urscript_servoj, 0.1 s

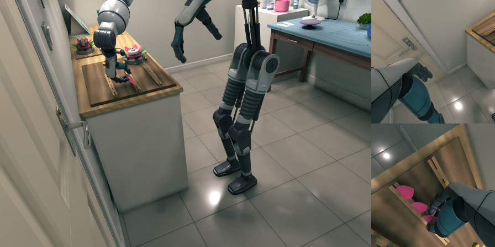R joints 89 37 -107 91 74 -88 41, 583 -240 872, -66 -45 -60, 68 -2 -73, 16, tips 22 40 154, 34 76 154, 9 76 155. L joints 93 89 -79 139 78 -80 51, 418 350 1148, -30 0 -96, -96 0 30, 119, tips 22 14 152, 30 -130 154, 6 -130 154. Torso joints 554. Base. Camera 780 1089 1398, -30 -77 -56, -91 41 -7
servoj([1.5610, 0.6534, -1.8749, 1.5907, 1.2916, -1.5436, 0.7201]) # right
rq_move(221) # right
set_thumb([0.022, 0.040, 0.154]) # right
set_index([0.034, 0.076, 0.154]) # right
set_middle([0.009, 0.076, 0.155]) # right
servoj([1.6313, 1.5463, -1.3712, 2.4233, 1.3634, -1.4019, 0.8924]) # left
rq_move(0) # left
set_thumb([0.022, 0.014, 0.152]) # left
set_index([0.030, -0.130, 0.154]) # left
set_middle([0.006, -0.130, 0.154]) # left
set_torso([0.554])
set_base([0.000, 0.000, 0.0000])

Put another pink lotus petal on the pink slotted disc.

servoj([1.5603, 0.6549, -1.8748, 1.5920, 1.2913, -1.5430, 0.7205]) # right
rq_move(224) # right
set_thumb([0.022, 0.042, 0.153]) # right
set_index([0.034, 0.076, 0.155]) # right
set_middle([0.009, 0.074, 0.154]) # right
set_base([0.000, 0.000, 0.0001])
